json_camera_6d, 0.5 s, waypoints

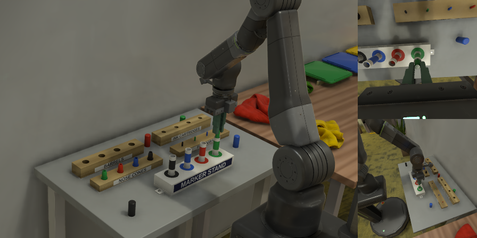R 128 33 1813, -8 89 44, 69 -27 67, 13. Base. Camera 960, 8 -89 -44
{"arm": {"position": [0.128, 0.033, 1.813], "rotation": [-0.721, -0.358, 0.593, 0.688, -0.271, 0.673], "gripper": 0.013}, "base": [0.000, 0.000, 0.000]}

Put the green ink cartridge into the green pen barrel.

{"arm": {"position": [0.128, 0.048, 1.821], "rotation": [-0.715, -0.361, 0.598, 0.694, -0.270, 0.667], "gripper": 0.024}, "base": [0.000, 0.000, 0.000]}
